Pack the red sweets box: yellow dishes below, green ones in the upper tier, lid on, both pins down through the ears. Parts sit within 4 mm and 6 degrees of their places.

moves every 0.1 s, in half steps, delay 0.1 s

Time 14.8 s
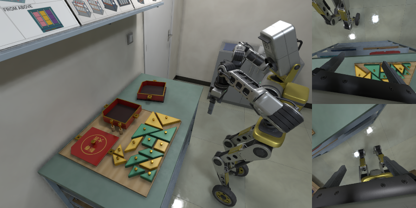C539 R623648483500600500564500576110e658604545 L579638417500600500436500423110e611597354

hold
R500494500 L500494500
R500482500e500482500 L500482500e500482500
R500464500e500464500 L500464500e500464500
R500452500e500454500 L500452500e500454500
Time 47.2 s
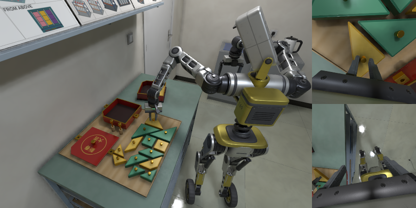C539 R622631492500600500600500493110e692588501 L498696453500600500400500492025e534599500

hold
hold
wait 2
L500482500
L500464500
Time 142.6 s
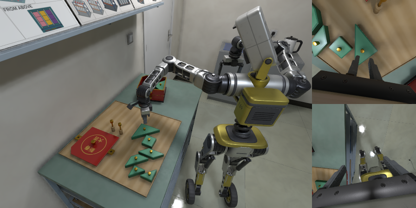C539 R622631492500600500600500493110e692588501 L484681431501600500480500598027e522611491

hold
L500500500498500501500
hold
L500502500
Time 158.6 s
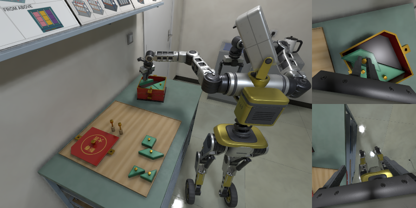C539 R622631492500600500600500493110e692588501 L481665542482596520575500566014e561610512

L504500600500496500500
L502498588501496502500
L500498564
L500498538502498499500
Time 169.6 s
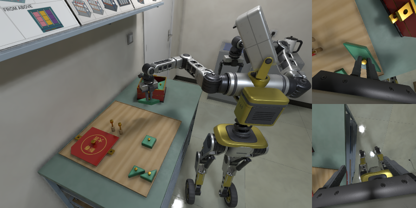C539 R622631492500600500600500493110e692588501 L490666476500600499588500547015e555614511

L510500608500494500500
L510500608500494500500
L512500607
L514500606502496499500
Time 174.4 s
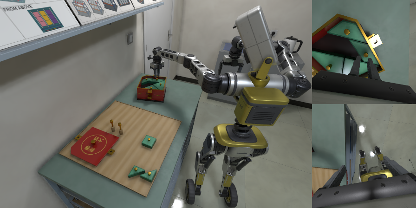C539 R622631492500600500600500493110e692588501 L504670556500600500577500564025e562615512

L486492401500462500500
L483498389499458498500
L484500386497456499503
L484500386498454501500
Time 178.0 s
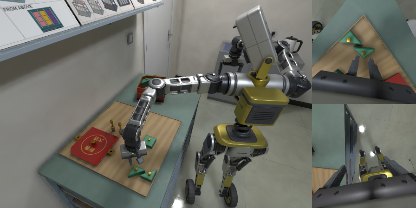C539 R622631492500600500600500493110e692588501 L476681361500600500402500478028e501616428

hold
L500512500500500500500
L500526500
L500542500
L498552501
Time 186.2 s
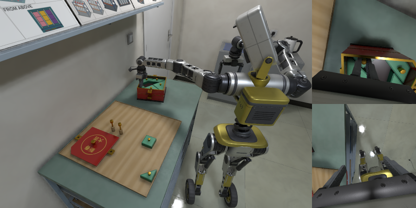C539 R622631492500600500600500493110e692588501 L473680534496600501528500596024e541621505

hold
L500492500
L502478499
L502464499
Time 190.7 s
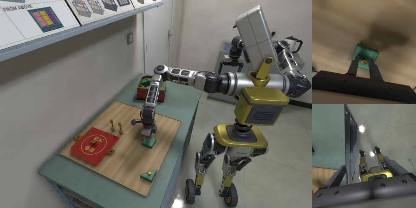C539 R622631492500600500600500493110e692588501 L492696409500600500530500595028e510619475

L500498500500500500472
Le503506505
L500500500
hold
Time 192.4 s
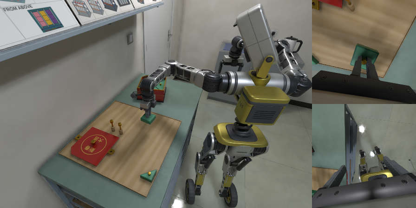C539 R621631492500600500600500493110e692587501 L490668438500600500540500592014e530618498

L494488608500512500500
L495494609500512500500
L495498609502512499500
L493500610503512501500e557502526
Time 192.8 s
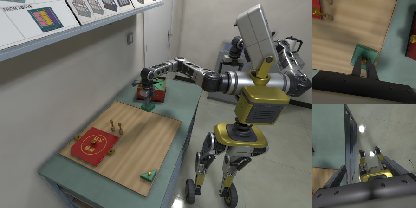C539 R622631492500600500600500493110e692587501 L489666462500600499548501588014e545617507

L492500608501512502500
L492500608500512500500
L493498610500512500500
L495500609502512499500
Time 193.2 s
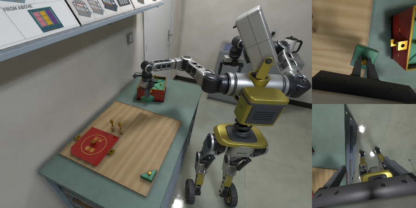C539 R622631492500600500600500493110e692588501 L487666485500600499556501583014e554617511

L494500608503512501500
L494500608501512502500
L495500609500512500500
L492500608500512500500
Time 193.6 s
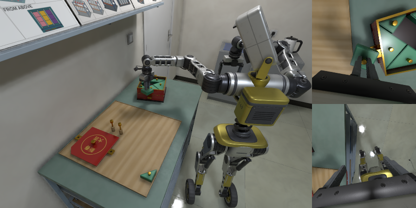C539 R622631492500600500600500493110e692588501 L486666508500600499563501578014e558616512

L492500608503510501500
L492500608503510501500
L493500606502512499500
L493500597500512500500
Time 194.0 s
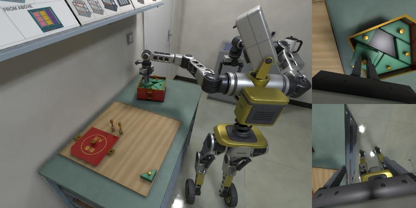C539 R622631492500600500600500493110e692588501 L485666532500600499569500572014e553615510

L492500583501510502500
L494498557503506501500
L496498534
L497498515
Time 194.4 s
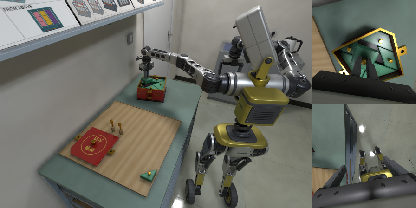C539 R622631492500600500600500493110e692588501 L484666545500600500573500569014e545614507

hold
L499500498
hold
L499502498
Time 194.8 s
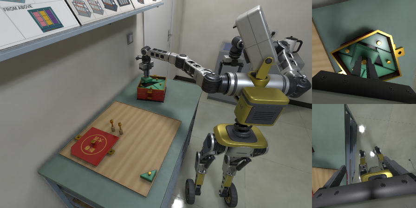C539 R622631492500600500600500493110e692588501 L484666546500600500573500569014e545614507

L497514499
L496526497
L498540496
L499548498
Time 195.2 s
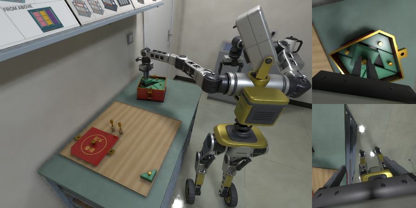C539 R622631492500600500600500493110e692588501 L483671545500600500573500569014e544616507

L500546500500502500500
L499536498
L500526500
L500520500
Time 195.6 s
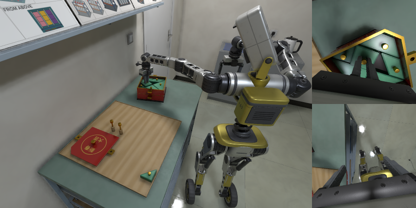C539 R622631492500600500600500493110e692588501 L483679545500600500573500568014e544621506

L500512500
hold
hold
L500500500
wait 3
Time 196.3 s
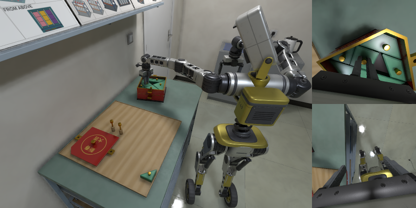C539 R622631492500600500600500493110e692588501 L483681545500600500573500568014e544621506

L500500500500500500510
L500500500500500500506
hold
hold
hold
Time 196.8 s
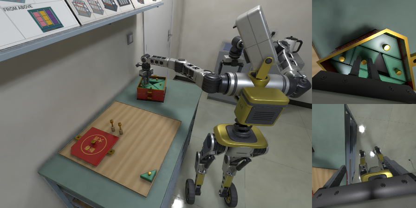C539 R622631492500600500600500493110e692588501 L483681545500600500573500568020e544621506

L500488500
L500472500
L500460500
L501456497
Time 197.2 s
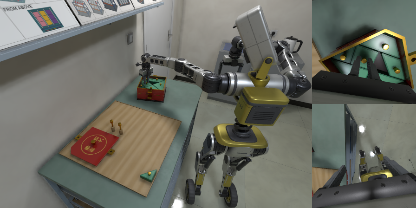C539 R622631492500600500600500493110e692588501 L483677545500600500573500568020e544619507

L501464477500496500500
L502474453500490500504
L504484423500484500500
L505492400500480500500
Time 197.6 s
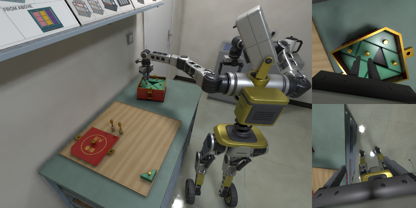C539 R622631492500600500600500493110e692588501 L483670538500600500570500572024e551616510

L506498388498478501500
L507500385497478499503
L507500385499478498500
L507502385499478498500
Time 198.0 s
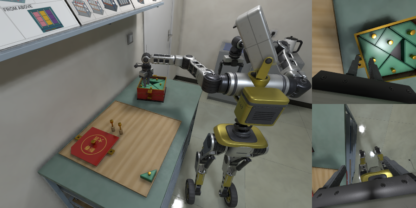C539 R622631492500600500600500493110e692588501 L485669515500600500557500582027e557616511

L505502386497478499500
L504502384497478499500
L506500384500478500500
L507500385500476500500e470510491
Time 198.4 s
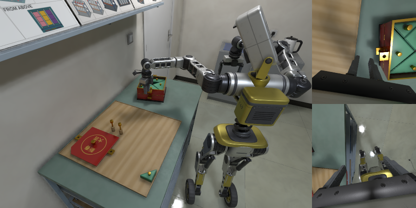C539 R622631492500600500600500493110e692588501 L486669490500600500543500590027e554617511

L505500386497476499500
L505500386497478499500
L507500385500478500500
L507500385500478500500
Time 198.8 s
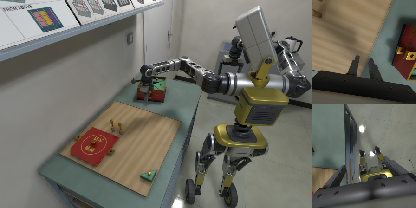C539 R622631492500600500600500493110e692588501 L487669466500600500527500596027e545618507

L505500386499478498500
L505500386497478499500
L505500386498478501500
L505500386500478500500e424506439
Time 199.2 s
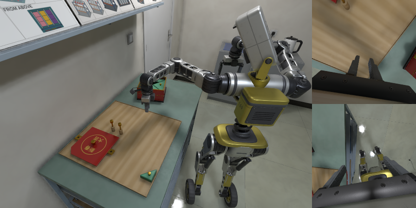C539 R622631492500600500600500493110e692588501 L489669441500600500511500599027e529617498

L505500386500478500500
L505500386498478501500
L508500387498478501500
L508500387500478500500
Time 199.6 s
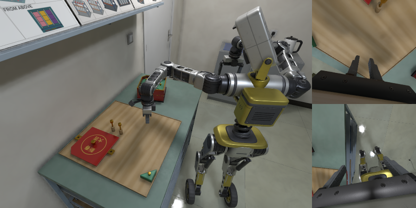C539 R622631492500600500600500493110e692588500 L490669417500600500495500600027e514617482

L505500386500478500500
L505500386500478500500
L507502385498478501500
L507504385498476501500
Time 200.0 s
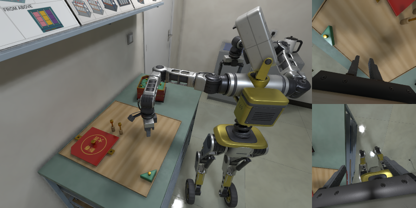C539 R622631492500600500600500493110e692588500 L491669393500600501478499598027e504615460

L506514388500478500500
L505524391500478500500
L504536398498480501500e496492400
L505544407498482501500e501496409
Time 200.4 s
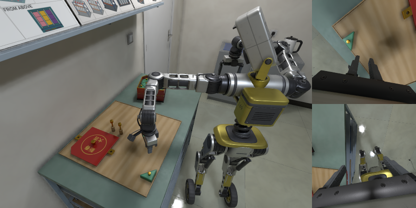C539 R622631492500600500600500493110e692588501 L493673369500600501462499593027e501614437

L503542433498486501500e504500432
L501532459498492501500e504504457
L499518480498496501500e501500481
hold
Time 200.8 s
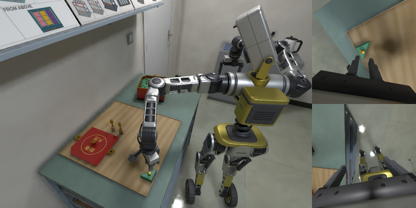C539 R622631492500600500600500493110e692588501 L493681356500600500455500589027e502614426

hold
hold
L500512500
L500526500
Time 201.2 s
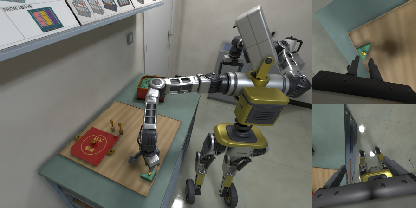C539 R622631492500600500600500493110e692588501 L493681355500600500454500589027e502615426

L500542500
L500552500500498500500
L500550500
L500538500
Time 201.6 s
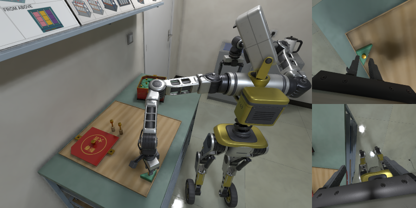C539 R622631492500600500600500493110e692588501 L493691355500600500454500589027e502616424

L500526500
L500518500
L500510500
hold
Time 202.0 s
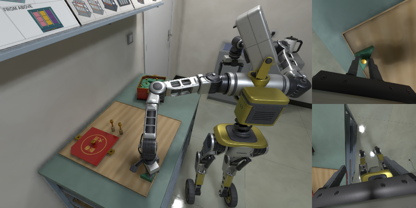C539 R622631492500600500600500493110e692588501 L493696355500600500453500589027e502617423

hold
L500500500500500500472
hold
hold
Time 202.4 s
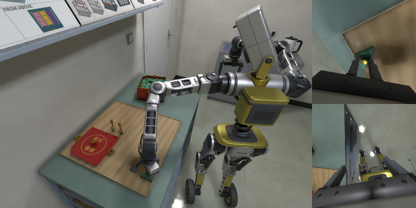C539 R622631492500600500600500493110e692588501 L493696355500600500453500589014e502617423

hold
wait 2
L500480500
L501458502
L498434505
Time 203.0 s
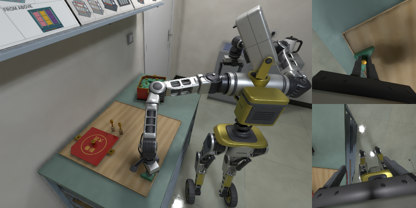C539 R622631492500600500600500493110e692588501 L493692355500600500454500589014e502616424

L497418515500502500500
L491418539500504500500
L488428566502506499500
L485442583502506499500
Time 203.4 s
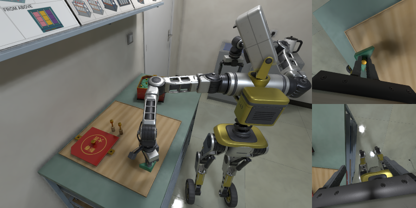C539 R622631492500600500600500493110e692588501 L492675363499600500456500590014e501614435

L484452593500506500500
L484464597500508500500
L484472602501508497500
L486482605501508497500
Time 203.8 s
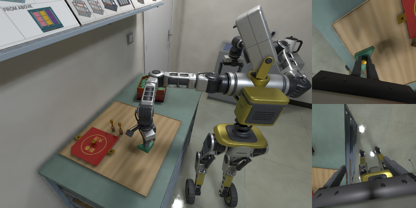C539 R622631492500600500600500493110e692588501 L488667384500600499461500592014e502615455

L487490607502508499500e528512591
L488498609502508499500e536514592
L490500608502508499500e542516587
L491500609500508500500
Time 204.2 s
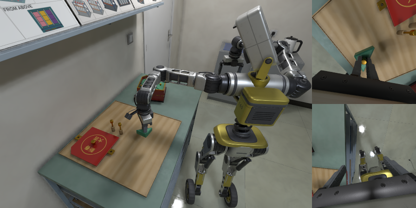C539 R622631492500600500600500493110e692588501 L486666407500600500466500594014e510618475

L492500608500508500500
L493502610502508499500
L493500610502508499500
L496500611500508500500
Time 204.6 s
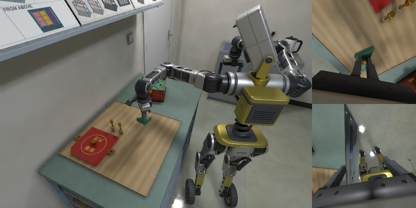C539 R622631492500600500600500493110e692587501 L484666430500600500472500596014e522619491

L499500612501508502500
L500500614501508502500e569504552
L501500613502508499500e567504546
L503500612502510499500e563502537
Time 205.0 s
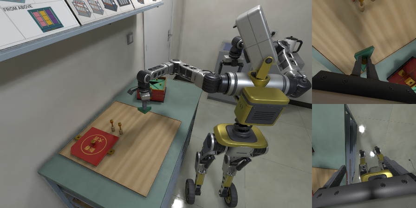C539 R622631492500600500600500493110e692588501 L484666455500600500478500597014e537620503

L503500612502510499500e563502532
L506500613500508500500
L509500613500508500500
L509498613500508500500
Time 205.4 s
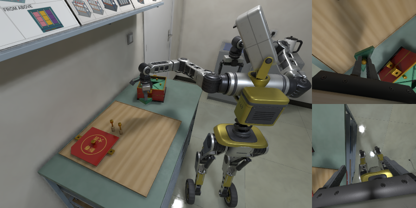C539 R622631492500600500600500493110e692588501 L485666479500600499484501599014e550620509

L510500612500508500500
L512500612502508499500
L514500611503508501500
L516500610501508502500
